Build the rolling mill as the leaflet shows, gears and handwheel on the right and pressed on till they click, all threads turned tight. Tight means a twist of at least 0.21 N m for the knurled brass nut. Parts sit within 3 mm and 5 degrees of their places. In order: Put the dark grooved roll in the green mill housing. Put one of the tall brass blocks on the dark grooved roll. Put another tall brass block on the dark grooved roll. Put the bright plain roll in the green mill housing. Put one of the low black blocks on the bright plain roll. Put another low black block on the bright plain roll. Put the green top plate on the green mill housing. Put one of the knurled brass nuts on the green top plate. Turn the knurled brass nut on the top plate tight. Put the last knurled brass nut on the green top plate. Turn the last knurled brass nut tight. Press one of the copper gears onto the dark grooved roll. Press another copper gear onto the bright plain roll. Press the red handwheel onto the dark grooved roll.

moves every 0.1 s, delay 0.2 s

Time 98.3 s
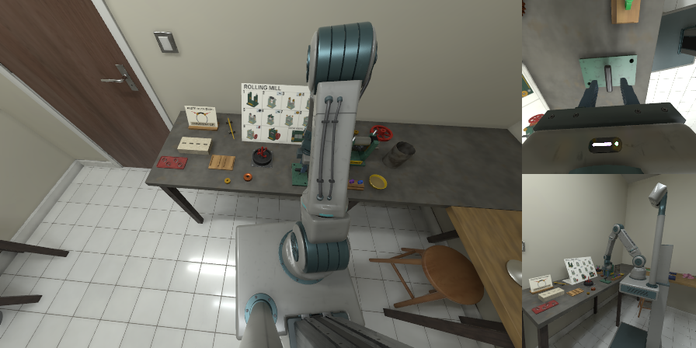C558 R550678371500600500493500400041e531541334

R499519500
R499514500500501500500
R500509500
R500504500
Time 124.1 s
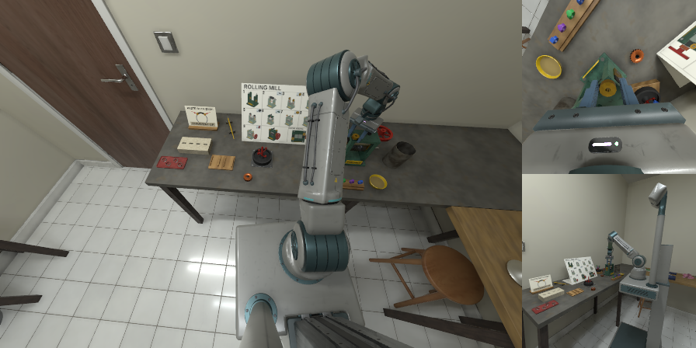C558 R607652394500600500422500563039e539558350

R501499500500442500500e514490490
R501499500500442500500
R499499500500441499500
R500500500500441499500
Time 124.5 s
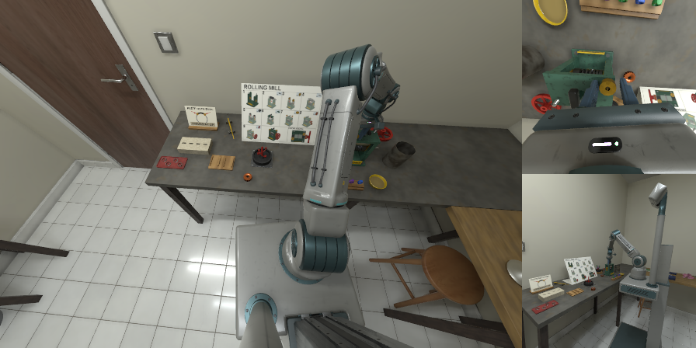C558 R607652394500600500404500473039e546552345

R500500500500449500482e511495492
R500500501500488500500
R499500500500531500500
R498500499500555500500
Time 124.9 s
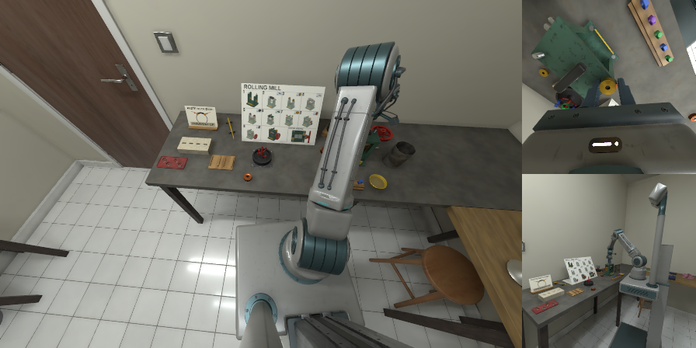C558 R607652394500600500439500421028e550550341

R498500499500560501500
R498501499500560501492e483510512
R497501498500560501500
R497501498500560501500
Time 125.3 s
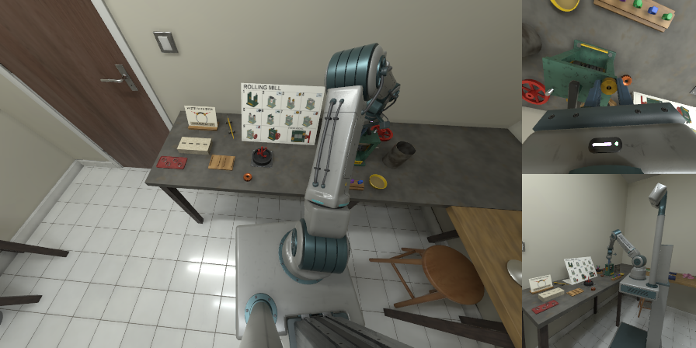C558 R608652394501600500400501492027e544553346

R497501498500560501500e485513511
R497501498500560501500
R497501498500560501500
R497501498500560501500e486514511
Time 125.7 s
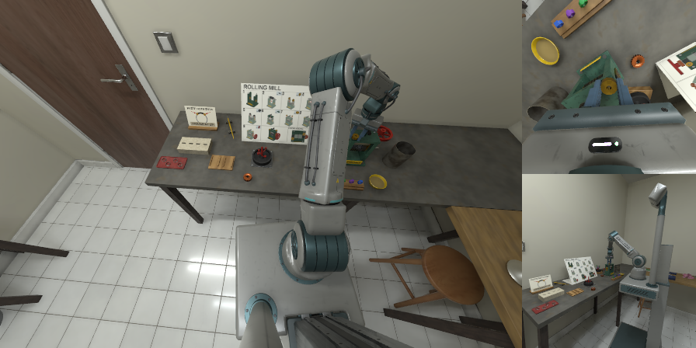C558 R608652394501600500428501570027e538558350

R497502498500560501500
R496502498501560501500
R496502499501559501500e488516509
R496502499500559501500e488518510
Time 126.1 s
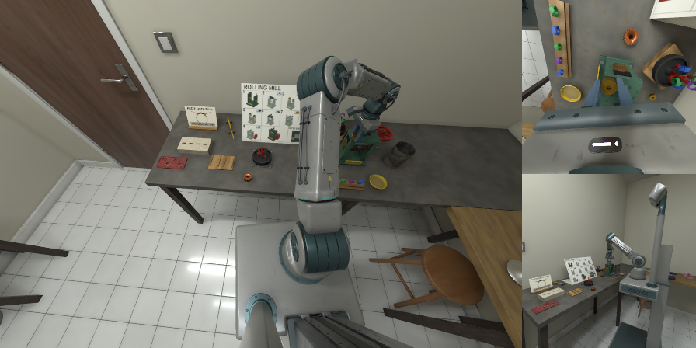C558 R608652394501600500505500600027e533564354

R497502499500560501500e488517509
R497502499500560501500
R497502499500560501500
R497502499500560501500e491517508
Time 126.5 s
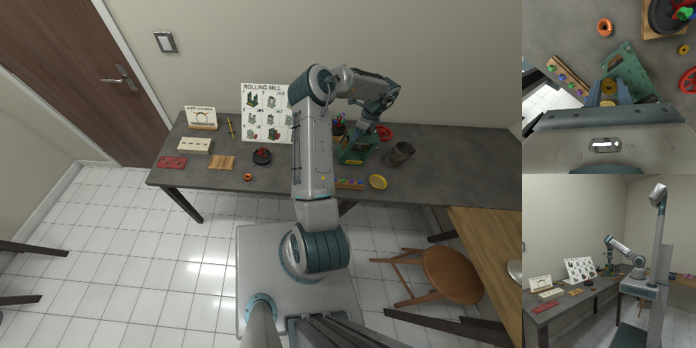C558 R608652394501600500571500571027e530569357

R497502499500560501500
R497502499500560501500
R497502499500560501500e493516506
R497502499500560501500
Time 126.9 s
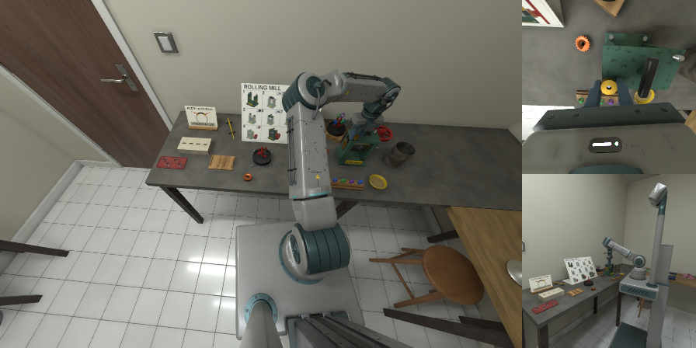C558 R608652394501600500600499494027e527575360

R497502499500556501500
R497502498500536501500e496510503
R497502498500515501500
hold
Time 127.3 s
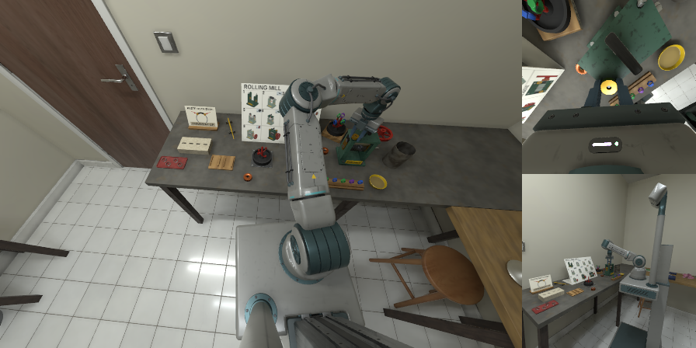C558 R608652394501600500564500423027e525581362

hold
R497502498500477501512
R497502499500454500500e502490497
R499500500500443500500
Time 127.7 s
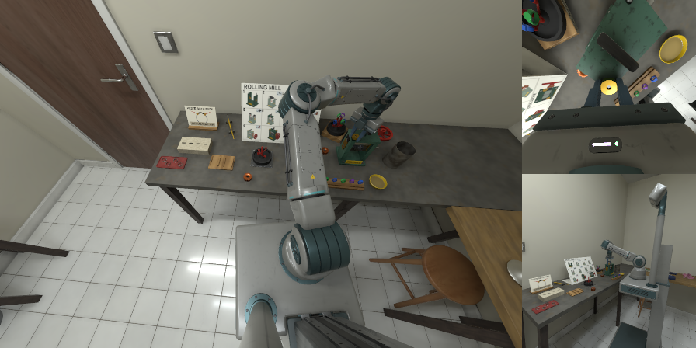C558 R607652394500600500570500429039e525580362

R500500501500442500500e505487495
R500500500500441500500
R500500500500441500500e506486494
R500500500500441501500
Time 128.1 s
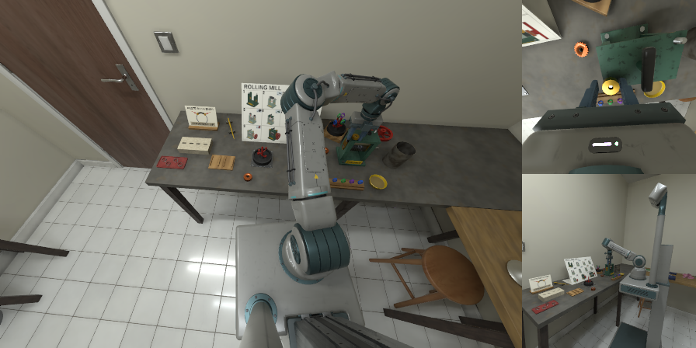C558 R607652394501600500600499504039e527575360

R500499501500441500500e507485493
R500499500500442500500
R499500500500442500500e508486493
R500500500500441500500
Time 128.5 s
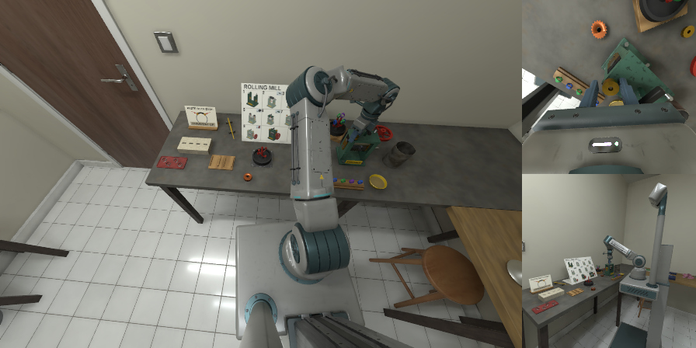C558 R607652394500600500563500578039e530568357

R501500500500441500500e510486492
R500499500500442500500
R500499500500442500500
R500499500500442500500e511488491
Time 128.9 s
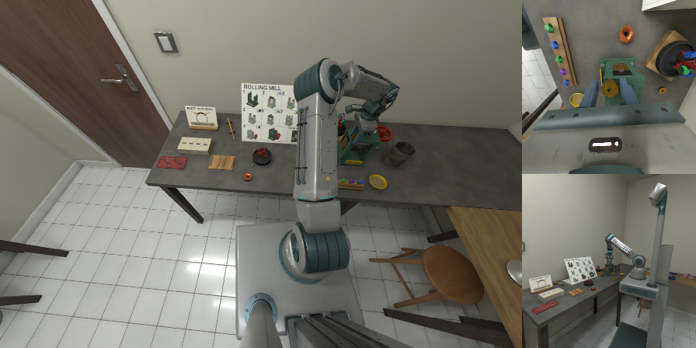C558 R607653394500600500494500600039e533564354

R500500500500441500500
R500500500500441499500
R500499500500442499500
R500499500500442500500e513490491
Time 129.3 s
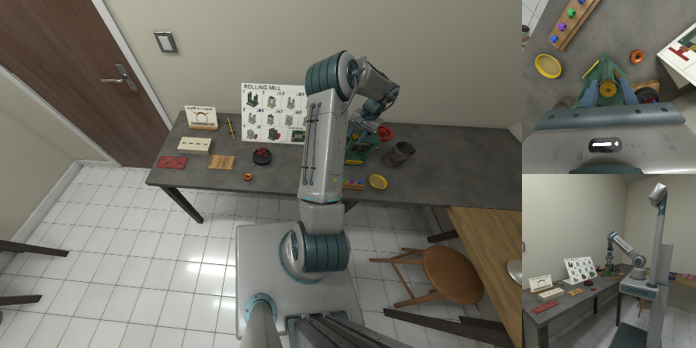C558 R607653394500600500421500561039e538558350

R500500500500442500500
R500500500500441500500
R501499500500441499500
R501499500500442499500e513493491
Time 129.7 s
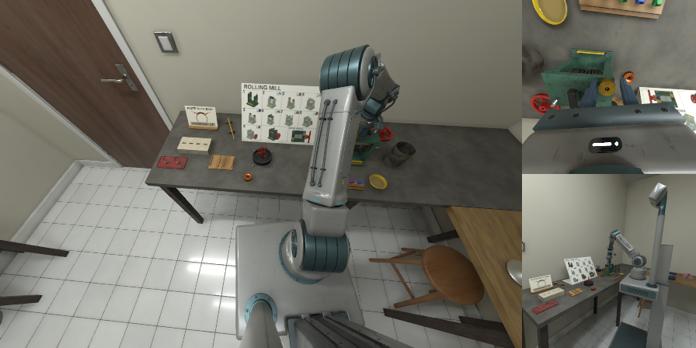C558 R607653394500600500402500482039e544553346

R500500500500442499500
R499500500499442500500
R500499500500450500482
R500500500500490500500
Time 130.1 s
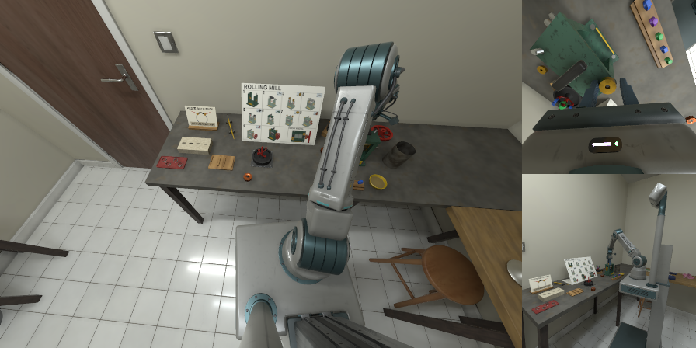C558 R607653394500600500448500414039e550550341

R499500499500534500500e489504507
R499501499500558500500
R499501498500563501500
R499501498500564501490e483509512
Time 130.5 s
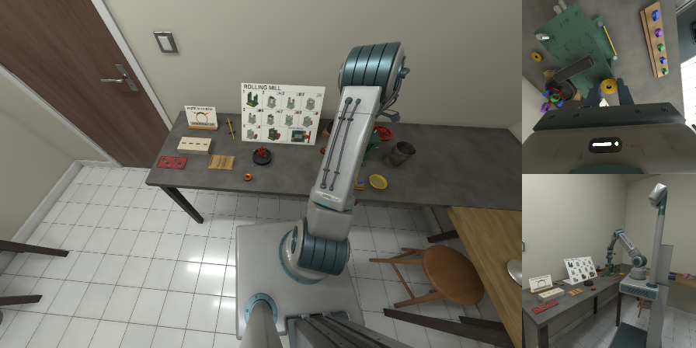C558 R607652394500600500437500422029e550550341

R498501498500564501500
R498501497499564501500
R498501497500564501500e483513513
R497501497500563501500
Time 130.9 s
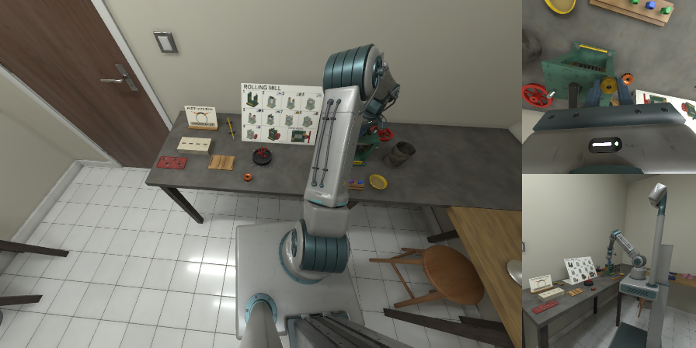C558 R608652395501600501401501489029e545553345

R497502498500563501500
R497502499499564501500e484516512
R497502499499564501500
R497502499500564501500
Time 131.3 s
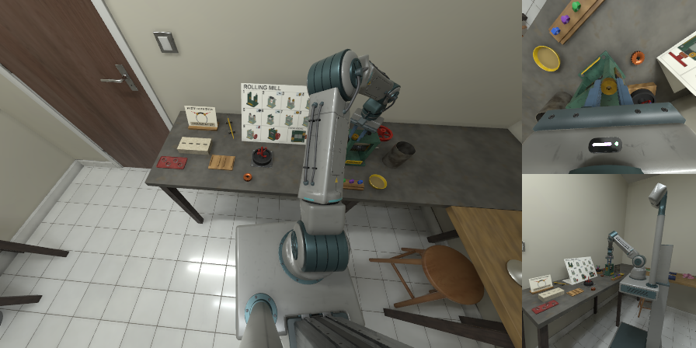C558 R608652394501600500429500571027e539557349

R497502498500564501500e487516511
R497502498500563501500
R497502498500563501500e488518511
R497502498500564501500
